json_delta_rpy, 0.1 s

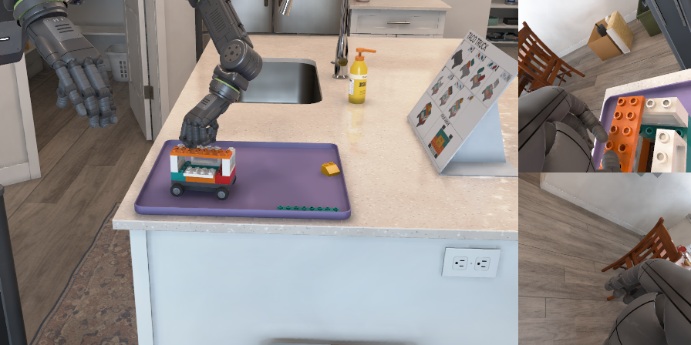R 575 -82 339, 0 0 -100, 100 0 0, 81, tips 13 -10 103, 18 89 104, 3 90 105, -11 90 102, -24 88 86. L 358 335 109, 0 0 -100, 24 97 0, 4, tips 15 -27 91, 15 -52 93, 6 -36 63, -8 -34 56, -18 -33 50. Base. Camera 1247 -535 588, -59 70 -40, 76 64 1

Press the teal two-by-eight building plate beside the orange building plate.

{"left": {"position": {"x": 0.2, "y": 0.4, "z": 0.4}, "grip": 0.04}}
